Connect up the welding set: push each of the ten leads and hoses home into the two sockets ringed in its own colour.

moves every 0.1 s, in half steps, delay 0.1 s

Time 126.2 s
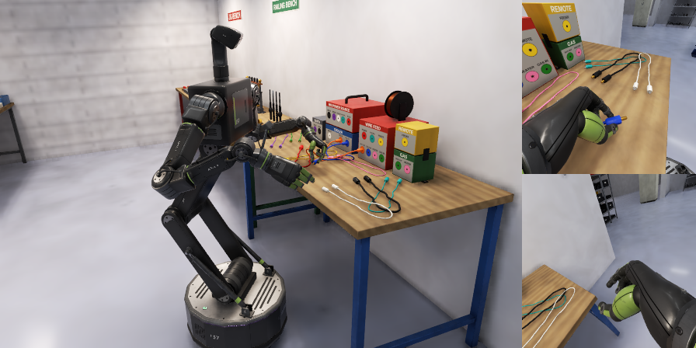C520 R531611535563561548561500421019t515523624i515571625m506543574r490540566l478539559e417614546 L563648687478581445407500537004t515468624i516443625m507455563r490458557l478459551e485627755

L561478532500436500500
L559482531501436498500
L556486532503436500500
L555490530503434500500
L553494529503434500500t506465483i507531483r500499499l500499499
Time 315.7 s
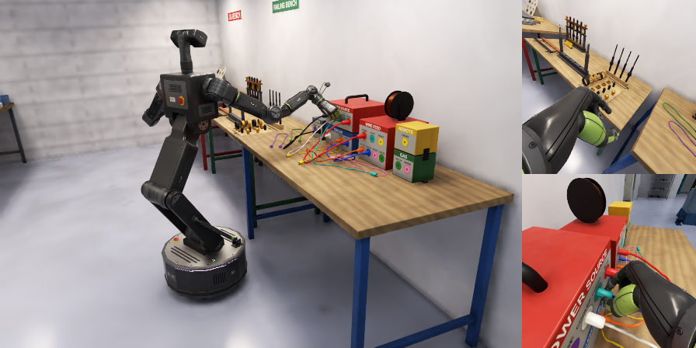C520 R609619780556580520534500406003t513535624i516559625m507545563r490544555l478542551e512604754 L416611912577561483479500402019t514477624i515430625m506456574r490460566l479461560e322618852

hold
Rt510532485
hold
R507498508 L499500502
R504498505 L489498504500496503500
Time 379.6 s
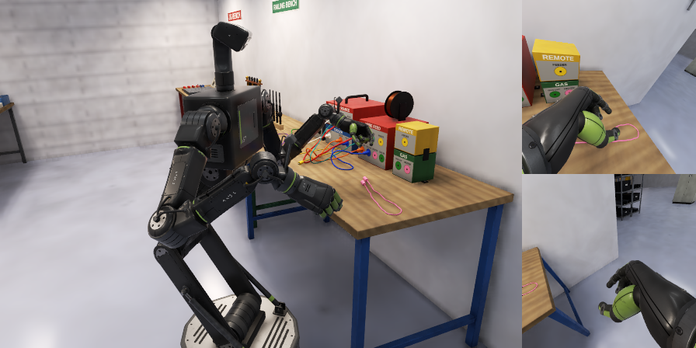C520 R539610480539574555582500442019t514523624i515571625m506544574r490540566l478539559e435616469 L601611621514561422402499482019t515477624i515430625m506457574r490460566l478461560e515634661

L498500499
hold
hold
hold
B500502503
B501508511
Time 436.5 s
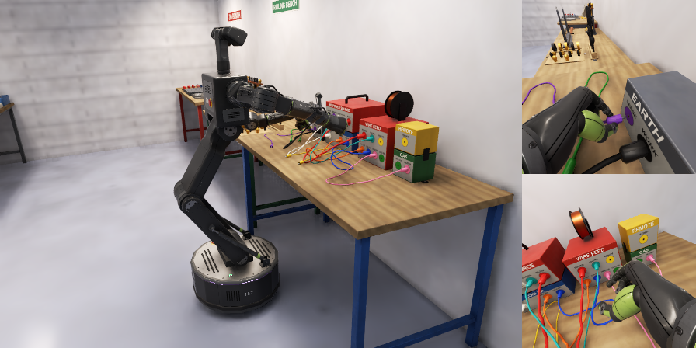C520 R587611690516561577598500479019t515523624i515571625m506543574r490540566l479539560e501560611 L576652859556580522536500407004t516466624i516440625m507455562r489457556l478458551e482624820

hold
hold
hold
L498498503500500503500
L500498503498502506500
L502498501
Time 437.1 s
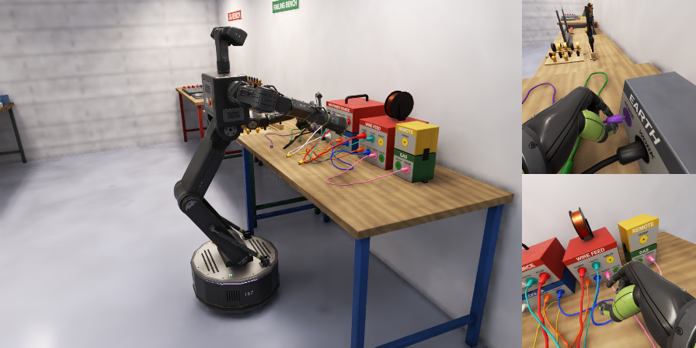C520 R587611690517561577598500479019t515523624i515571625m506543574r490540566l479539560e501560611 L577652859556580522536501407004t516466624i516440625m507455562r489457556l478458551e483624820

L500498503499500502500
L502498504
L503498502
L503498502t503483494i503517494
Lt504479492i504520492
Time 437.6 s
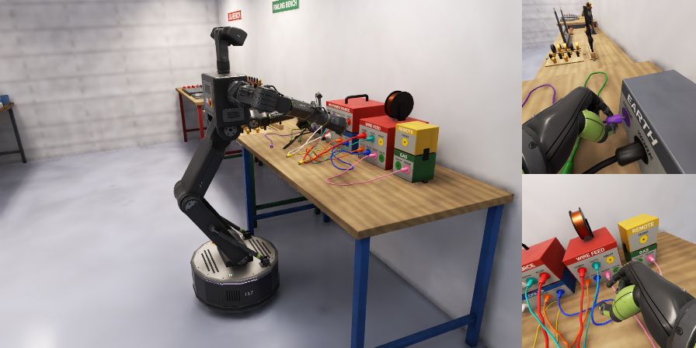C520 R587611690517561577598500479019t515523624i515571625m506543574r490540566l479539560e501560611 L577652859554582520535500406004t515466624i516440625m507455562r489457556l478458551e484622820

Lt504476491i504524490
Lt505473488i505527487
Lt505470486i503531484
Lt508468484i504534481
Li506533482
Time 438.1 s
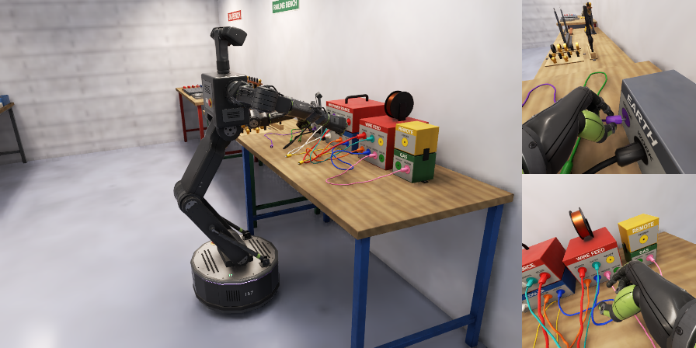C520 R587611690517561577598500479019t515523624i515571625m506543574r490540566l479539560e501560611 L578652859554582520535500406002t513465624i516440625m507455562r489457556l478458551e485622820

hold
Lt509468484
hold
L498496503
L494496501
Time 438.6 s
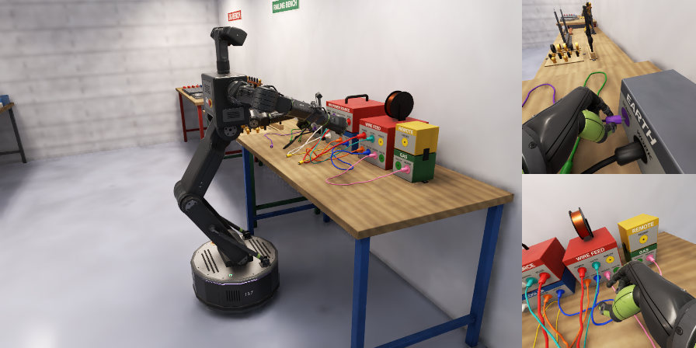C520 R587611690517561577598500479019t515523624i515571625m506543574r490540566l479539560e501560611 L578652859554582520535500406002t514465623i516440625m507455562r489457556l478458551e485622820

L493498500
L493496500t507470486i506531484
L493496500t504477491i504524490
Lt501486495i503516494m500499499r500499499l500499499
Lt499486496i502515495m500499500r500500499l500499500
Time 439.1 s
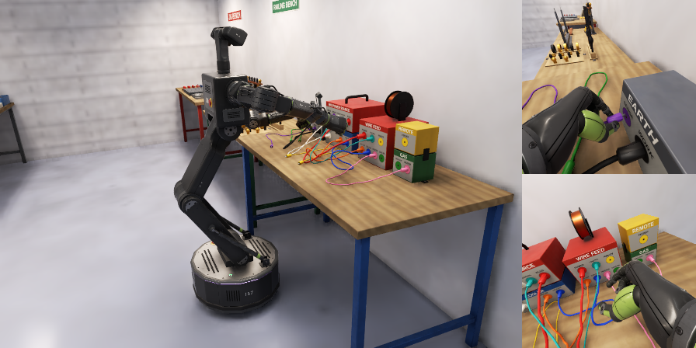C520 R587611690517561577598500479019t515523624i515571625m506543574r490540566l479539560e501560611 L577652859554582520535500406003t520465624i516440625m507455562r489457556l478458551e483623820

Li502516494
Lm500500501
L497498500499502502500
L500498500497508508500
L500498500497510508500
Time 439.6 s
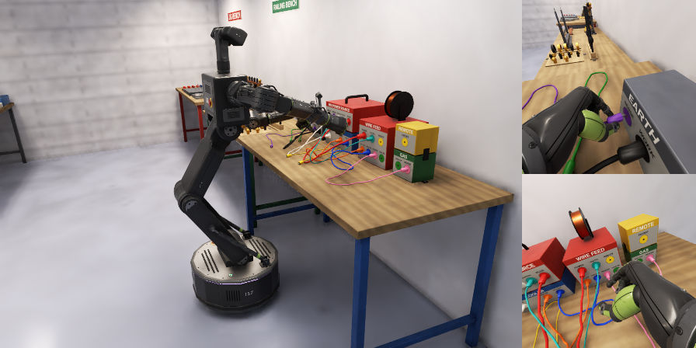C520 R587611690517561577598500479019t515523624i515571625m506543574r490540566l479539560e501560611 L577652859554582520534500406004t519466625i516440625m507454562r490457555l478457550e483623820

L499498502499506504500
L500498503
L503498502
Lt499485495r500500501l501501500
L502498501
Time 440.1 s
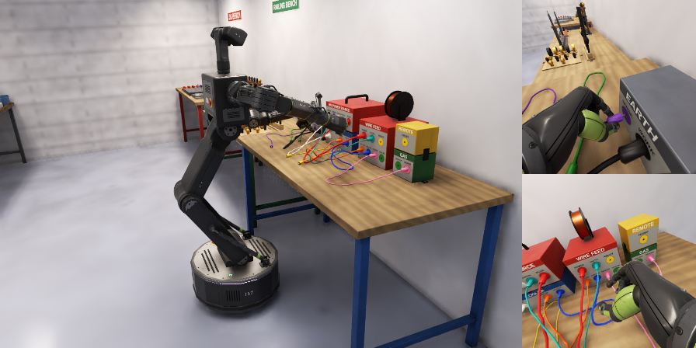C520 R587611690517561577598500479019t515523624i515571625m506543574r490540566l479539560e501560611 L577652859551584517530501405004t519466625i516440625m507454563r490457555l478457550e484622821

hold
Lt500483494i502518493
Lt501480492i503521491
L497498500t502475489i505526488
L494498498t502472487i506529486
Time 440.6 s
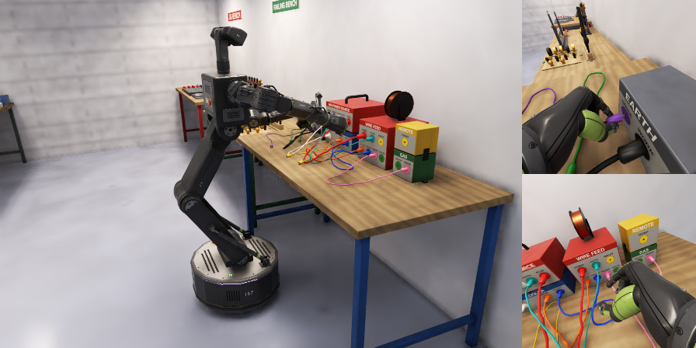C520 R587611690516561577598500479019t515523624i515571625m506543574r490540566l479539560e501560611 L577652859551584517530501405004t517466624i516440625m507454563r490457556l478458550e484622821

L490500500
L492500501t500481493i504521492m500500499r500499499
L493500502t500486495i503516494
Lr500500499
hold
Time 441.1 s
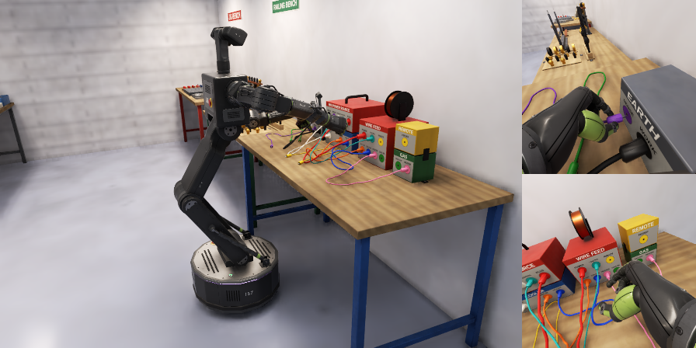C520 R587611690517561577598500479019t515523624i515571625m506543574r490540566l479539560e501560611 L576652859551584517530501405004t517466624i517440625m507454562r490456556l478458550e483623821

hold
L499498502500496497500
L502498501501492496500
L503498502
L503498502
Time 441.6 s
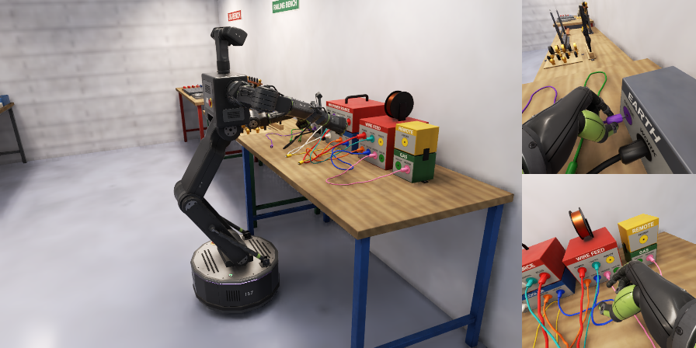C520 R587611690517561577598500479019t515523624i515571625m506543574r490540566l479539560e501560611 L577653859552583518533500406004t517466624i516440625m507455562r490457555l478458550e484623821

L502498504
L503498502
L503496502
Lt502482494i503519492m500500501
Lt503478492i504523490
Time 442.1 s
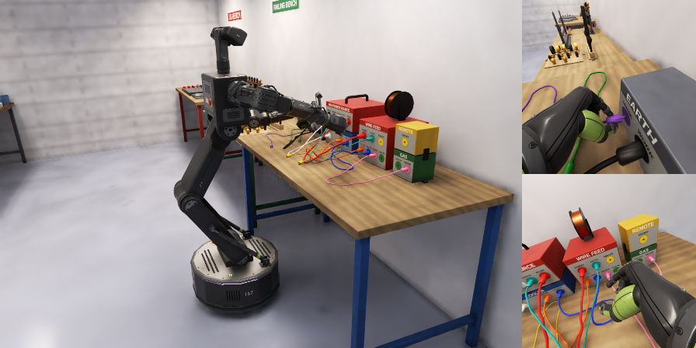C520 R587611690517561577598500479019t515523624i515571625m506543574r490540566l479539560e501560611 L577653859552583519534501406004t516466624i516440625m507455562r490457555l478458550e485622820

Lt504475490i505526488
Lt504471487i505528486
Lt505467484i507532482
L497498500
L494498498i506533482
